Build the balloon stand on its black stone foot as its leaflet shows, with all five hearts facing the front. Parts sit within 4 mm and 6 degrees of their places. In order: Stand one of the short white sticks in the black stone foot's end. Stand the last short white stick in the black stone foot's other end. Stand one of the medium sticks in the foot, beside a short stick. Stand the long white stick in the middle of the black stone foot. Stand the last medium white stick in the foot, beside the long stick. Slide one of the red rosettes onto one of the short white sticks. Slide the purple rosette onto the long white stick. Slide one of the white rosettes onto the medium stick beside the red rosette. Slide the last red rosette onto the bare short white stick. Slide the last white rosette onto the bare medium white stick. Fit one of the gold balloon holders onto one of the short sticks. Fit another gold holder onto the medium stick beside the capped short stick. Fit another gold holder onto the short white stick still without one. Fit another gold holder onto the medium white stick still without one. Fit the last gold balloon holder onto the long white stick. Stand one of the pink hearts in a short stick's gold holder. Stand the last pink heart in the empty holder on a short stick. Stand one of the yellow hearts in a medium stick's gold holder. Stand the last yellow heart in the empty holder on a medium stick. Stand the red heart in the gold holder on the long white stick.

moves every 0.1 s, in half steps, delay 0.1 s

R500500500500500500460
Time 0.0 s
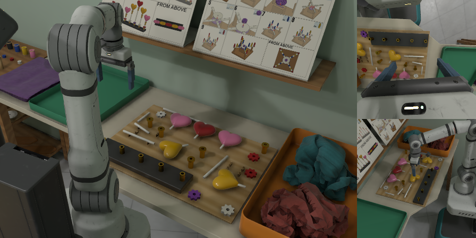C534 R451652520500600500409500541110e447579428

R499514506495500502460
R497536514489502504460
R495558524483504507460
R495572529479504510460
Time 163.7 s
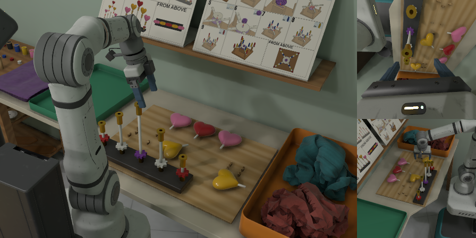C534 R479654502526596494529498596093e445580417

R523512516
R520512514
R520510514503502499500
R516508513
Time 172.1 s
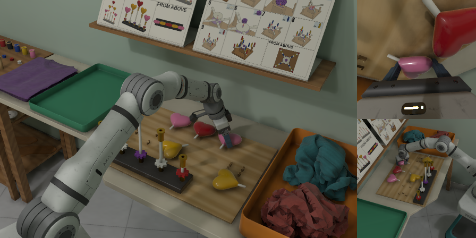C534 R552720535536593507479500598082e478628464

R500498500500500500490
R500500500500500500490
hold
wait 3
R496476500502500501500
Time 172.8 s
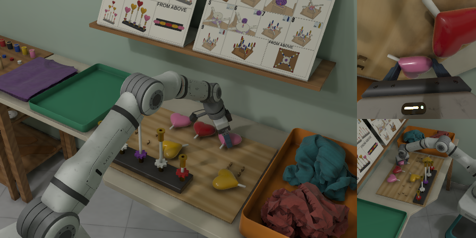C534 R552720535536593507479500598082e478628464

R490452502504498500500
R473434509513496500500
R455432518521494502500
R440428521529492501500
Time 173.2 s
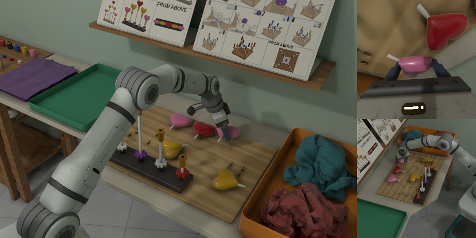C534 R548710537535592514477493597082e475622462

R428424522533492501500
R421424523536492500500
R420426525536492500500
R419430524537492498500
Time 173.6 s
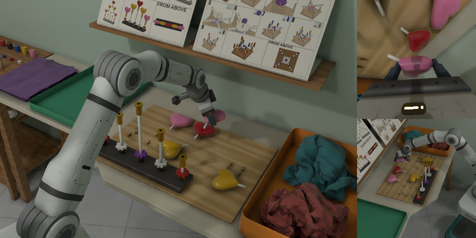C534 R533694542534586539471470591082e464606452

R417430523535492497500
R415432522533494496500
R415434522532496494500
R412436519533496492500
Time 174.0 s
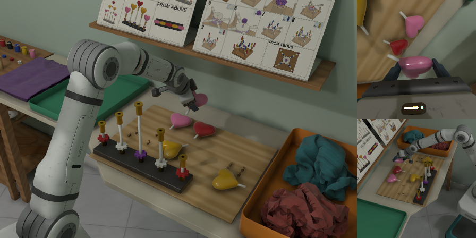C534 R517681546534574558467451581082e453595442

R409436517531498491500
R409440512532498489500
R404446508533500488500
R401452502532504485500
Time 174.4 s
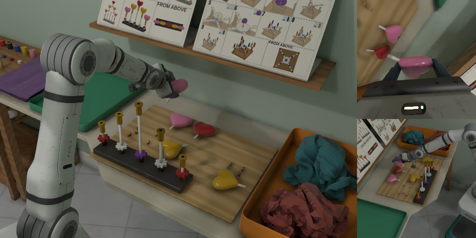C534 R496666550537553576461435565082e442588434

R400460495531506482500
R401468488530510481500
R402474482530512481500
R405484475528514480500
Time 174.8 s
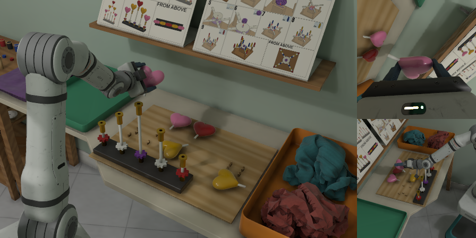C534 R474658548547529583455427551082e432584428

R409490468526516479500
R412500461524520479500
R415512455524520479500
R421524452523520476500
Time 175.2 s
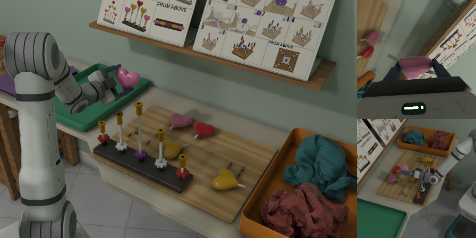C534 R454657541560506579450425543082e424585430

R428530448523518476500
R436536450521518479500
R445538453520516483500
R458542463516512486500
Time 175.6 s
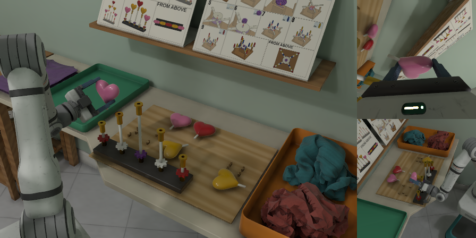C534 R439664529570484570444427539082e412591443

R472540475512508490500
R487526489507504495500
R496510498
hold
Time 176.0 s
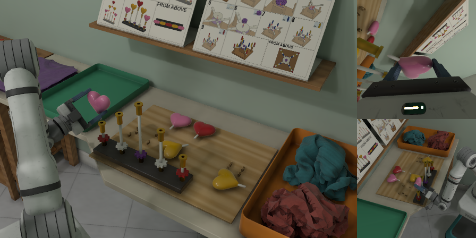C534 R434671525571474565441428536082e404599453

hold
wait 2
R503504499498500499500
R503510499497500501500
R503512499
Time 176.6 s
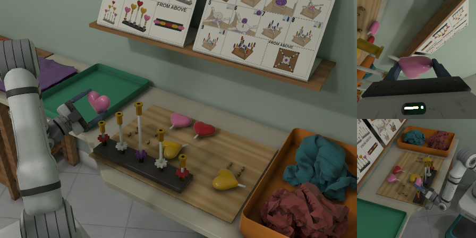C534 R434671525571475565441428537082e404600454

R500512500
R500512500
R500510500
R500510500
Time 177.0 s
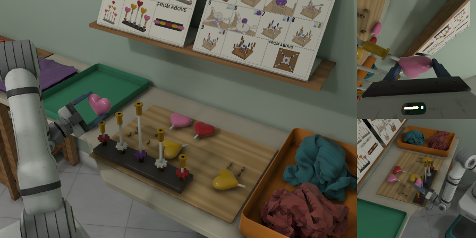C534 R434673525572475565441428537082e403601455

R500512500
R500512500
R500510500
R500510500
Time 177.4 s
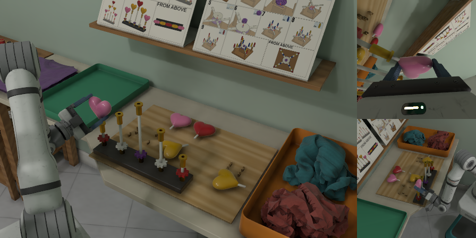C534 R434676525572475565441428537082e402603457

R499512502
R499510502
hold
hold
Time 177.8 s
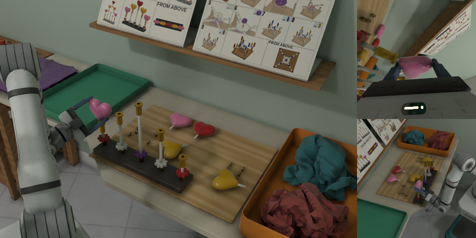C534 R434678525572475565441428537082e402604459

R500500500500500500528
hold
hold
hold
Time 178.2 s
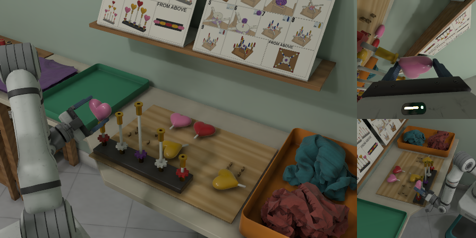C534 R434679525572475565441428537086e402605459

hold
hold
hold
hold
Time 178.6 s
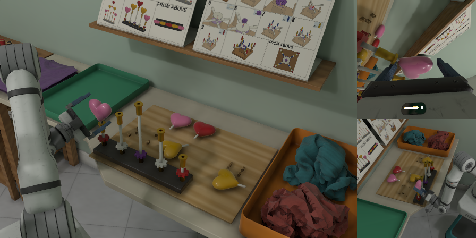C534 R434679525572475565441428537110e402605459

hold
hold
R485500481496500498500
R472498466492498498500
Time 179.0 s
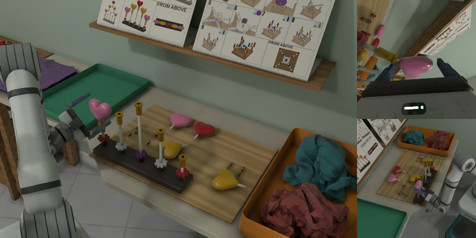C534 R434679525572475565441428537110e402605459

R478482464484496496500
R494468472476492495500
R506456479471490495500
R512452481468488493500
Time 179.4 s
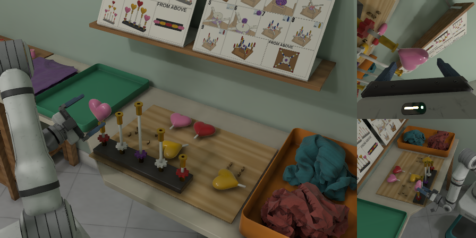C534 R430675519569481570438434543110e401598450

R518454491465488494500
R522456500465486494500
R527462513467486495500
R529470521467484495500
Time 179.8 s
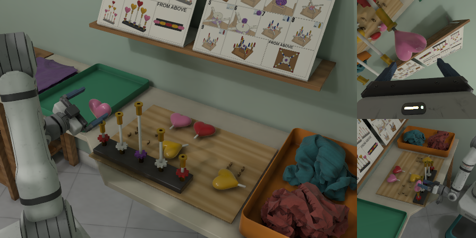C534 R434665516561496579431449551110e413585429

R534480530467484495500
R538486537468482497500
R541494543468482497500
R544500547468482497500
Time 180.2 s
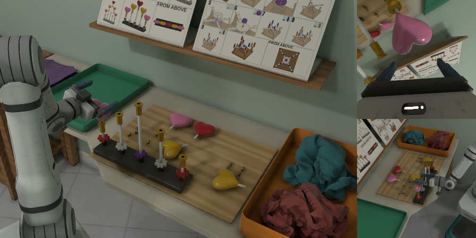C534 R441660523551514585423465553110e421581414

R546504550468480497500
R548508551467480499500
R550512552467482499500
R550516552470480498500
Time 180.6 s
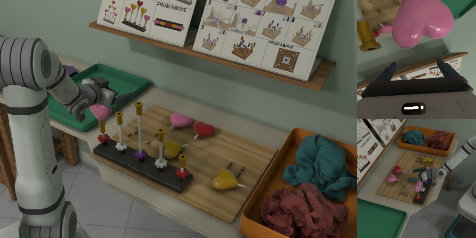C534 R451661533540533585415479548110e425581413

R553520551470478498500
R556524548470480498500
R555528546471480499500
R555532543471480499500
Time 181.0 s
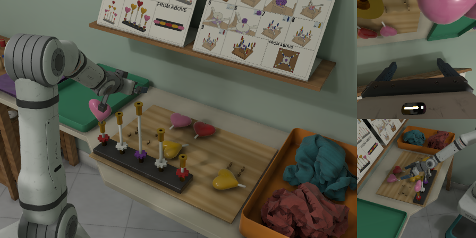C534 R463665544528552581408491538110e430582421

R561540539472478497500
R563548539474476498500
R566556538476472499500
R568560534476472499500
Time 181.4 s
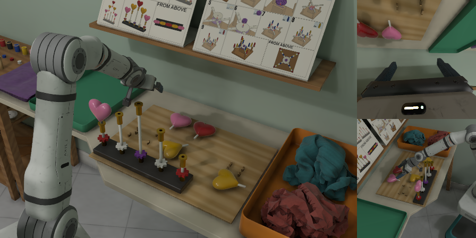C534 R475674553516568572403499523110e438588435

R571564529476472499500
R571568524479472498500
R572574521479472498500
R569576519480472499500
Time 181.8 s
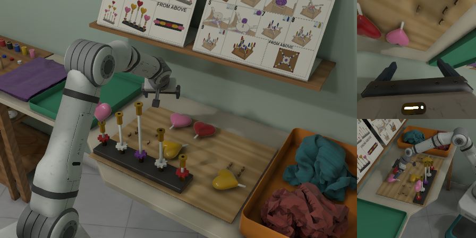C534 R491687559503579561400502502110e451599450

R564574514482472500500
R555568510485476499500
R542562505487482498500
R528556503492488498500
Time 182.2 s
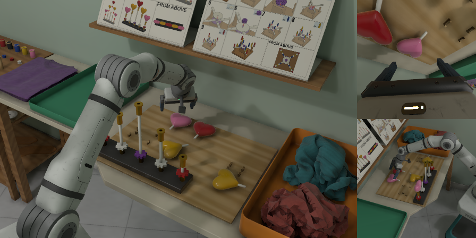C534 R504703562492587548402501481110e464614462

R515536501496494498500
R506512501
R500498500500500500500
hold
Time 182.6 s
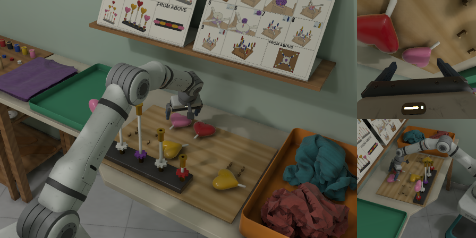C534 R508711563490589544403501476110e468621466

hold
R499514502500500500483
R499530502
R500536500
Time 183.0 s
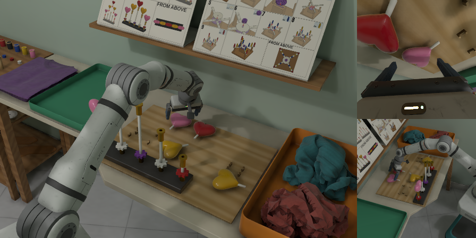C534 R508712563490589544403501476110e468621466

R501532498
R501522498
R500516500
hold
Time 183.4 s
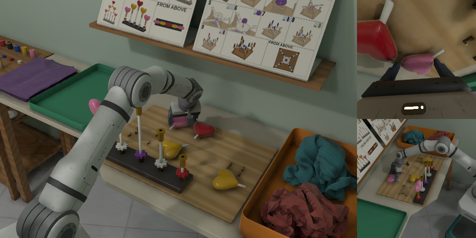C534 R509719563489589544403501476093e469624467

hold
R500500500
hold
R500500500500500500460
R498500499500500500460
R498500499500500500460
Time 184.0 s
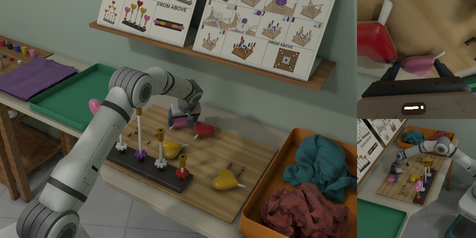C534 R509720563489589544403501476093e470625468

R500498500500500500460
R500498500500500500490
R500500500500500500490
R500500500500500500490
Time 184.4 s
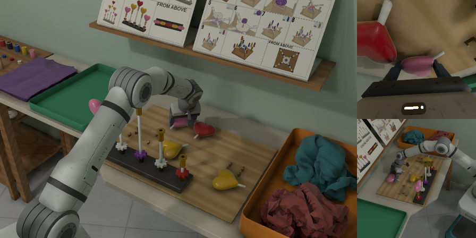C534 R508720563489589544403501476082e470625468

hold
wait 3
R501474498501500498500
R502448492503502495500
R505430480505506485500
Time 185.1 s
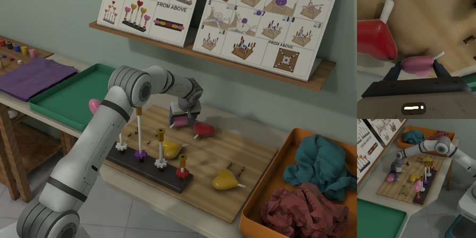C534 R509717563490589545403502476082e469624467

R508426470508510475500
R510424462511510470500
R511424456512512468500
R513428451514512467500
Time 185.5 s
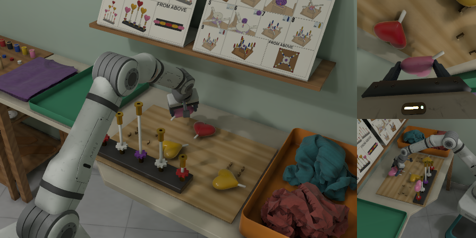C534 R511701556510586551404521483082e462610458

R513430446517510466500
R513430442519508467500
R513430442521508471500
R515432438523506471500
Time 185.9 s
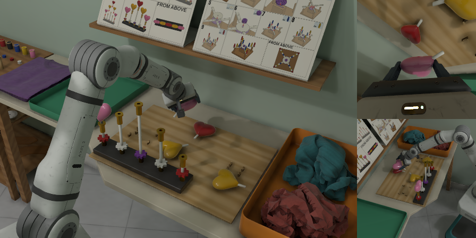C534 R513686544533573560411545494082e453596444

R517434435526504471500
R516434432526502471500
R515436429527500473500
R517442426528498476500
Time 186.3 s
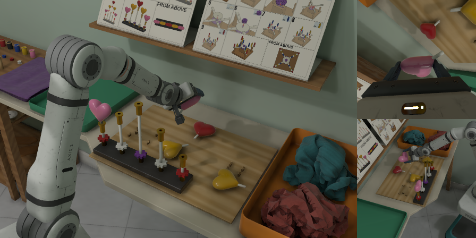C534 R516673532547555570421561505082e446587429

R516448423531494478500
R512458423532488480500
R507470423531486482500
R502482425530484484500
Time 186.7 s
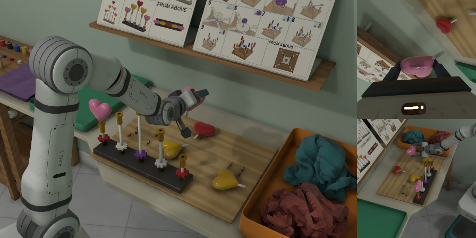C534 R519661514549526583432572517082e442583417

R495492426530482484500
R490500426530482484500
R486508426532482485500
R483516427531480487500
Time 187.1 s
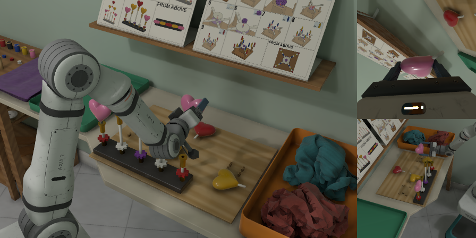C534 R517660498540502592438574525082e447583413

R482520428531480487500
R479524434530482486500
R480530441529484488500
R485534454522488491500
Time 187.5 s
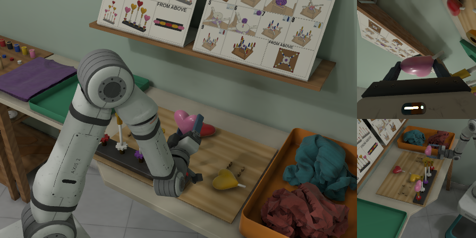C534 R512665483526479594441574533082e464589414

R489536468516492495500
R493524483509496496500
hold
R500502500
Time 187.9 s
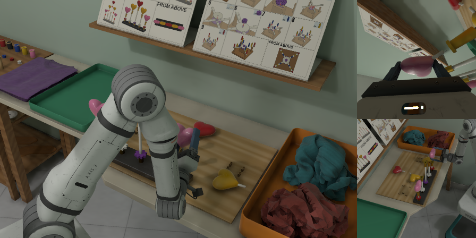C534 R510671476520468593442572537082e480598416

hold
R502502501
R502504501499500502500
R502508501499498502500
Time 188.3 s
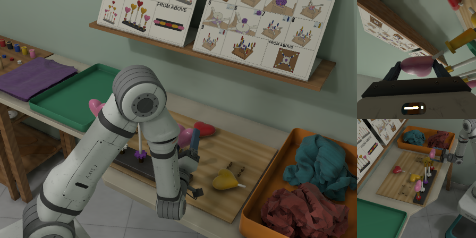C534 R510671477520468593442572537082e480598416

R502510501
R502512501
R500512500
R500512500
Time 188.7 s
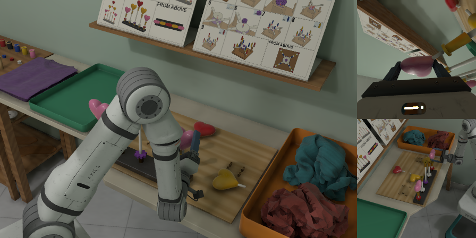C534 R511673477519469593441572536082e482600417

R500510500
R500510500
R500512500
R500512500
